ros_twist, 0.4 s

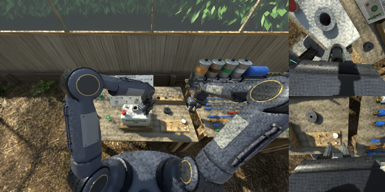R 444 -350 197, 0 0 -100, 1 -100 0, 29. L 422 -17 198, 0 0 -100, 69 -72 0, 36. Base. Head 0 49. Camera 51 -1 798, 66 0 -75, 0 -100 0

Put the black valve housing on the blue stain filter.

right_twist: {linear: {x: 0.000, y: 0.000, z: 0.000}, angular: {x: 0.00, y: 0.00, z: 0.00}}
right_gripper: {position: 0.029}
left_twist: {linear: {x: -0.001, y: 0.003, z: -0.001}, angular: {x: 0.01, y: -0.01, z: -2.09}}
left_gripper: {position: 0.000}
cmd_vel: {linear: {x: 0.000, y: 0.000}, angular: {z: 0.000}}
head: {pan: 0.00, tilt: 0.00}
